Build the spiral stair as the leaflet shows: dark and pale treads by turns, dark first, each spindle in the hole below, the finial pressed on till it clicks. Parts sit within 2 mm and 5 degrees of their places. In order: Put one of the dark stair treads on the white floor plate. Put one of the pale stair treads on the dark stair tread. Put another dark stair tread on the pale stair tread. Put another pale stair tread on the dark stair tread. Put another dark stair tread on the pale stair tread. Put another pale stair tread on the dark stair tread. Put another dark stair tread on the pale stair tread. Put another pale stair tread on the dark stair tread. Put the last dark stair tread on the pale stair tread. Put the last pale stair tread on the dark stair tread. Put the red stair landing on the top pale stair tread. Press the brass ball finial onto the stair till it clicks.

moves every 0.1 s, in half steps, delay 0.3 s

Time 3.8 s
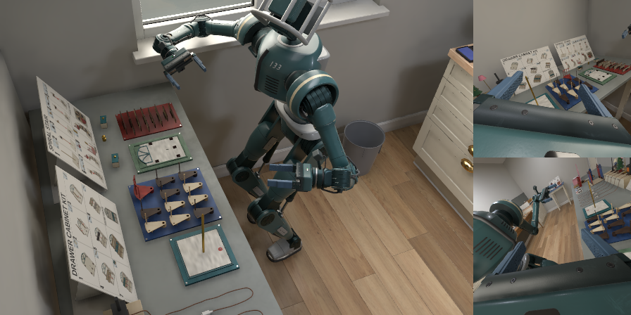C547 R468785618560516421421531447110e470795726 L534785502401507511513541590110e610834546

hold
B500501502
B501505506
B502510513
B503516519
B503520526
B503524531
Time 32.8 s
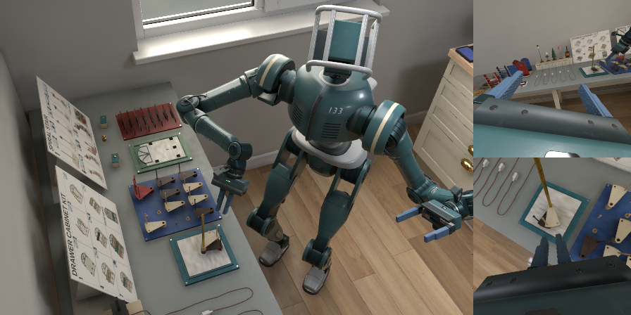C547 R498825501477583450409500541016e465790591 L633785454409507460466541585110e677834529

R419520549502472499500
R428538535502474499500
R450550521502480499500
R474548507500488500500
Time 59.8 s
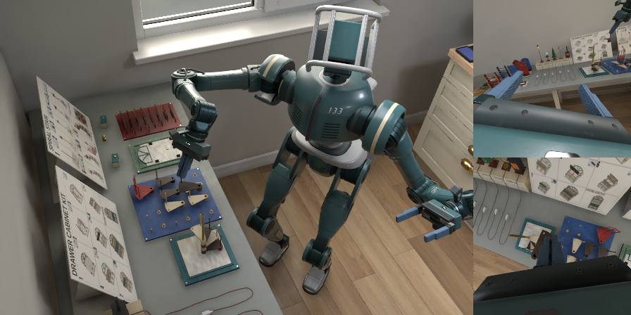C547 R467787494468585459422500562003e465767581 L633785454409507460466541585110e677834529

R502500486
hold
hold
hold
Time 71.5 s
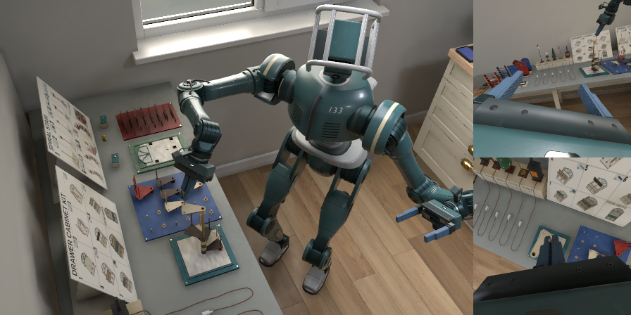C547 R471788476470585457418500557003e470765569 L633785454409507460466541585110e677834530

R502542504
R502550508
R501564506
R501576502
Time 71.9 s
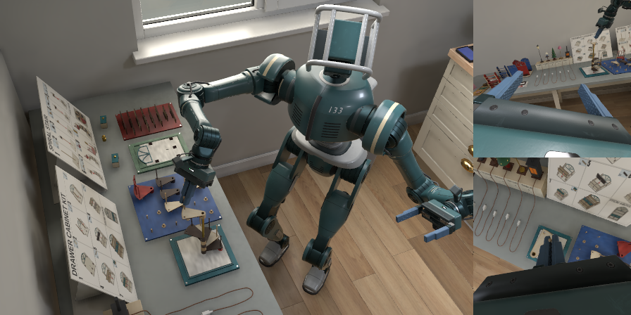C547 R471795476469585457418500557003e469769570 L633785454409507460466541585110e677834530

R500574500
R500562500
R500546500
R500534500e498508505
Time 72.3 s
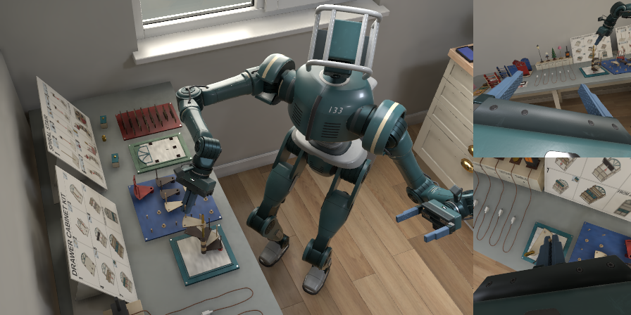C547 R471808477470585457418499557003e469776572 L633785454409507460466541585110e677834530

R500518500
hold
hold
hold
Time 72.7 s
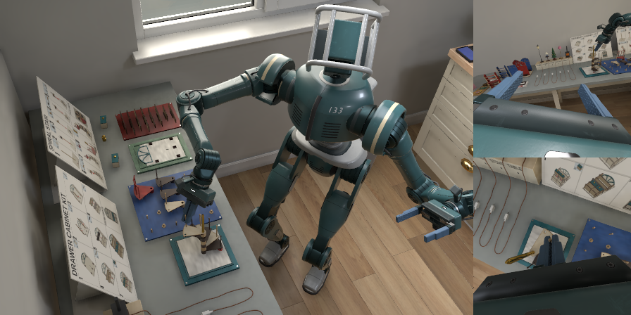C547 R471817477470585457418500557003e468778573 L633785454409507460466541585110e677834529

R500502500
R501502502500502500500
R501506502
R500508500
R500508500499500498500
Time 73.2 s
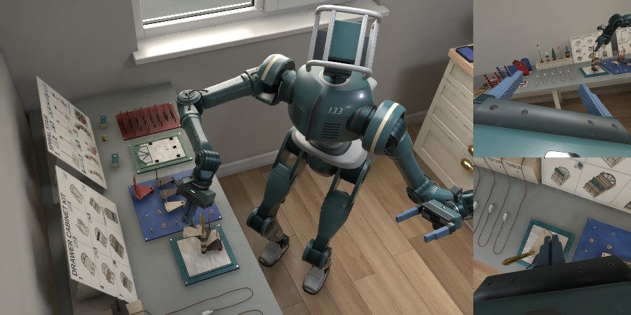C547 R471817477469585457418500557003e469778573 L633785454409507460466541585110e677834529

R500504500498500496500
hold
R500502500
hold
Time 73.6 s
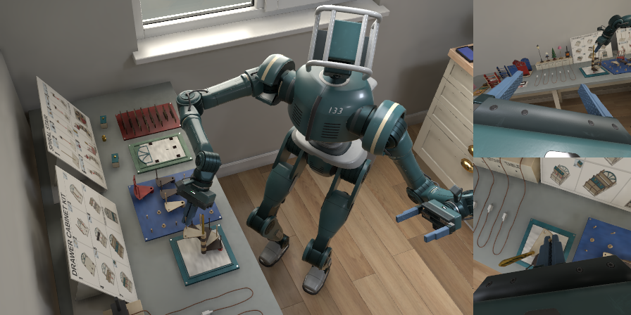C547 R471819477470585457419501558003e468779573 L633785454409507460466541585110e677834529

hold
R500502500502500499512
hold
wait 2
R502490504
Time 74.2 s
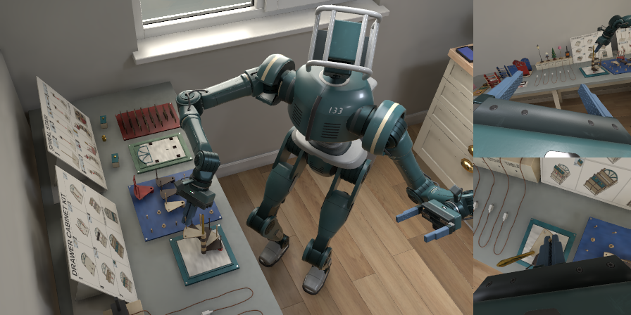C547 R471819477471586457419501558015e468779573 L633785454409507460466541585110e677834529

R507478510
R514454522
R521430536498498501500
R512438557
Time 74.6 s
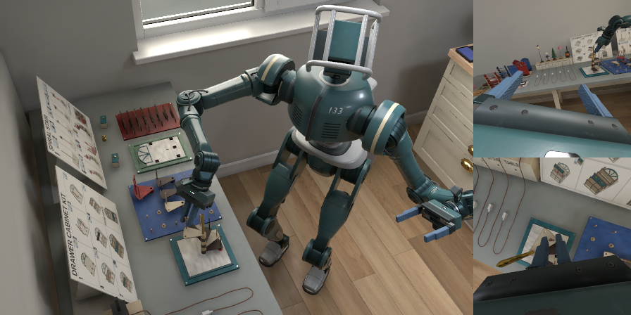C547 R471818478471586457419501558015e468778574 L633785454409507460466541585110e677834529

R487476579500496500500
R462510592500496500500
R452528597500496500500
R452534597501496502500
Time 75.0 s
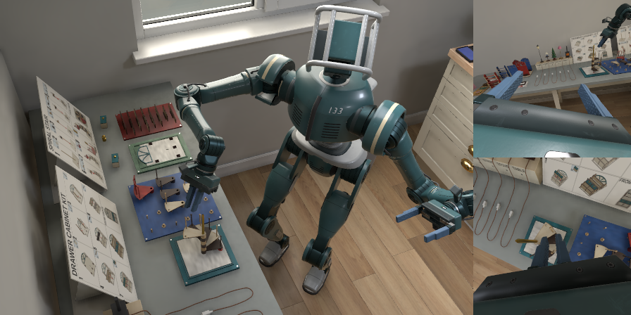C547 R474806487471585456418501557015e464774584 L633785454409507460466541585110e677834529

R451534596501496502500
R451532596500496500500
R449532597500496500500
R451534596501496502500
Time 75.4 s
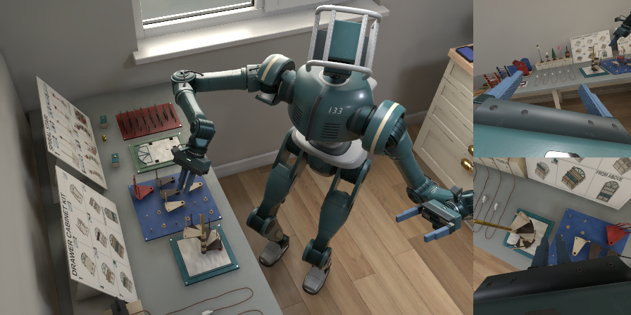C547 R463813510471584455416500554015e462777607 L633785454409507460466541585110e677834529

R451536593501496502500
R455544582
R461556568500498500500
R473560543500498500500
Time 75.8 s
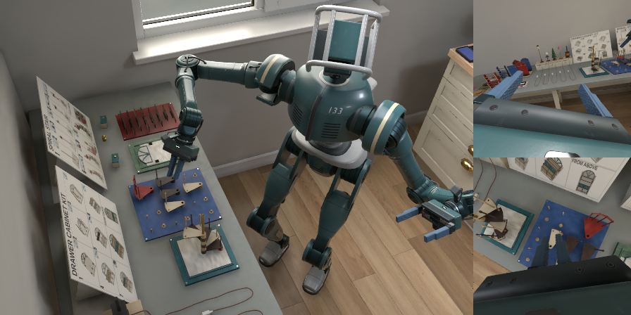C547 R454819528472584454414500552015e466775631 L633785454409507460466541585110e677834529

R484552517500498500500
R496534500
R499514498
R500504500
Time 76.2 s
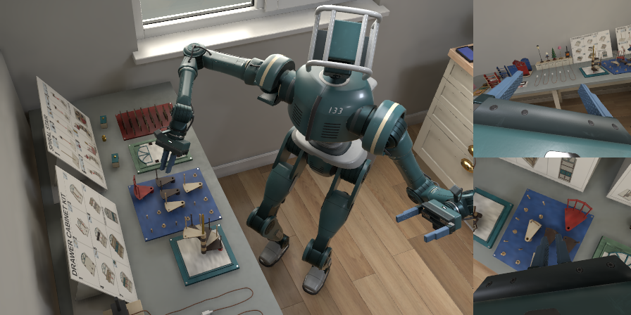C547 R446830540473584453414500550015e470774640 L633785454409507460466541585110e677834529

hold
hold
R497508495
R494520488
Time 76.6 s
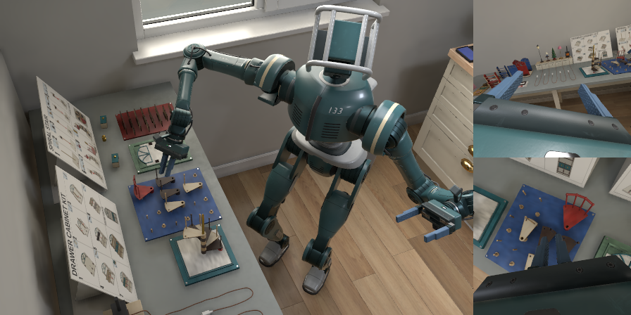C547 R446833540473584453413500550015e469775639 L633785454409507460466541585110e677834529

R491532482
R488536481
R489532483
R491524487e493504481
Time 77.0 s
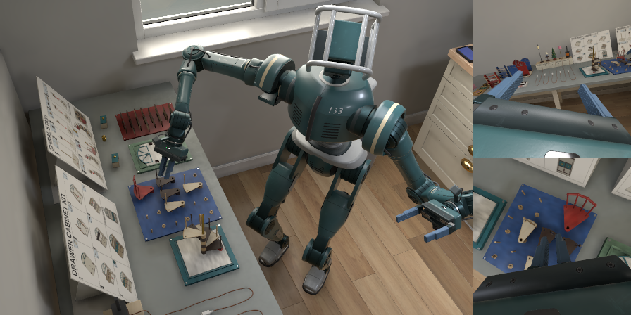C547 R444838537473584453413500550015e468776637 L633785454409507460466541585110e677834529

R495512491
hold
R501502502
R501500502500500500485
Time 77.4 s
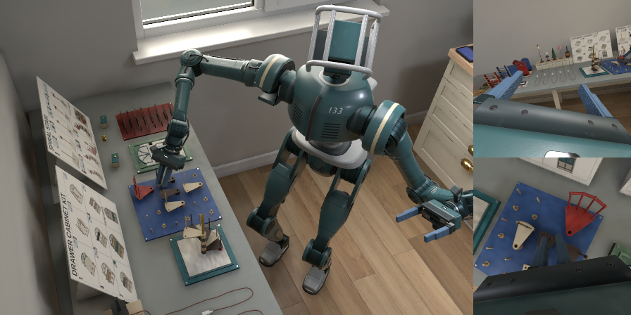C547 R443842534473584453413500550015e467778633 L633785454409507460466541585110e677834529

R500500500
hold
hold
hold
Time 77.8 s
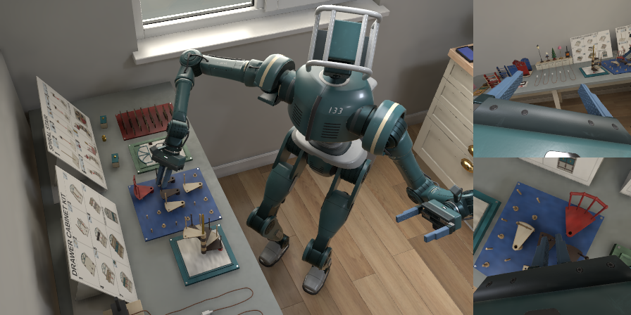C547 R443842535473584453413500550006e467778633 L633785454409507460466541585110e677834529

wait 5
R500498500
R500488500
R500476500
R500458500
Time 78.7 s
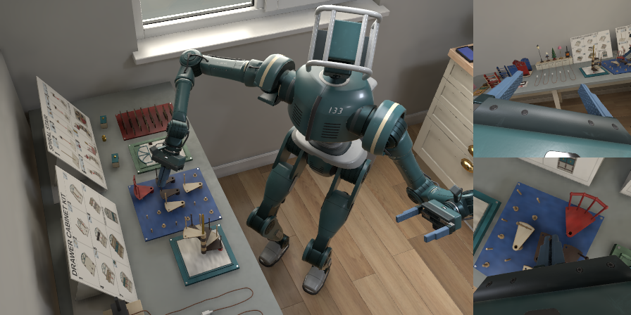C547 R443842534473584453413500550003e467778633 L633785454409507460466541585110e677834529

R500440500
R499416498
R503402492500498500500
R512404471500496500500
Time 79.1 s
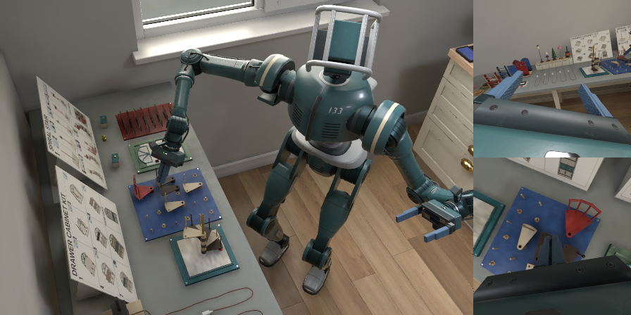C547 R443834535473584453413500550003e467776634 L633785454409507460466541585110e677834529

R523414445500496500500
R529426426
R534436419500496500500e477492413
R537440415e481484408
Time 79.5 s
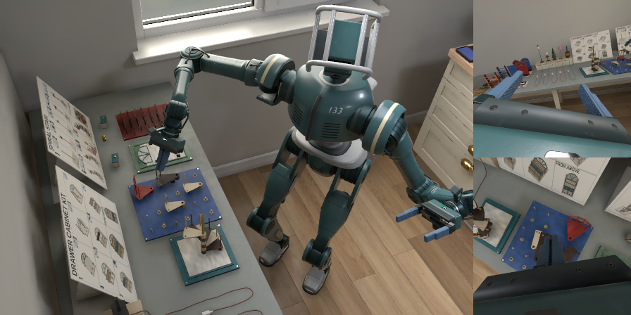C547 R446812527474584452412500548003e465774630 L633785454409507460466541585110e677834529

R537440415498496501500e488486407
R536438414e492484403
R536440414500496500500
R538446413
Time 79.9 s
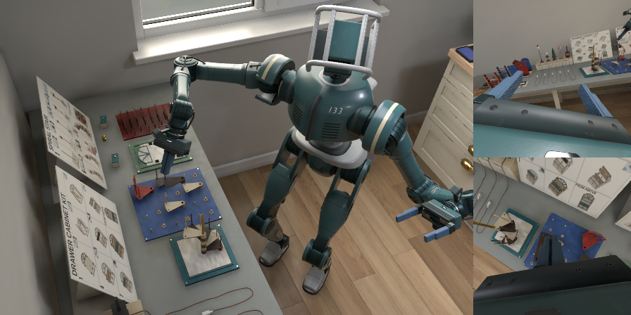C547 R453800511475584452411500546003e462772611 L633785454409507460466541585110e677834529

R541454409498496501500
R540466407498496501500
R539478410
R531490430
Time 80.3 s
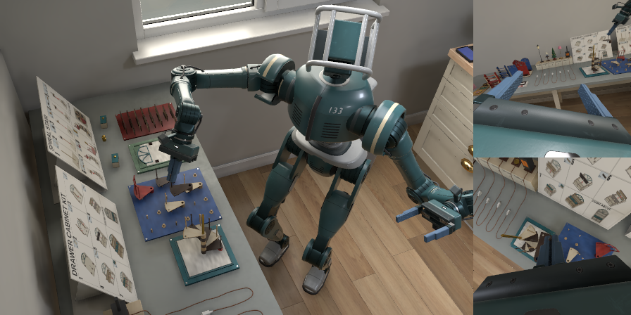C547 R461789493476584451410500544003e463768589 L633785454409507460466541585110e677834530

R521496453498498501500
R507500478
hold
hold
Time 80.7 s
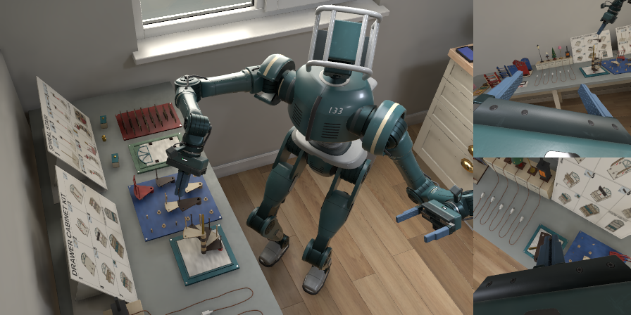C547 R468786477477584451409500542002e468765574 L633785454409507460466541585110e677834529

R501500502
R502500499500500500507
R504500491
R509502482
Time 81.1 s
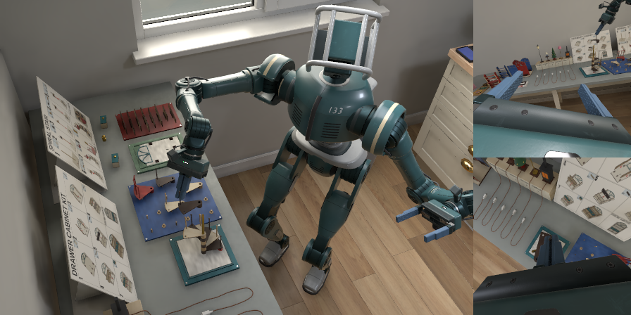C547 R468786477477584450409500542002e468765574 L633785454409507460466541585110e677834529

R510502477500500500507
R510502477
R509504482
R506508486
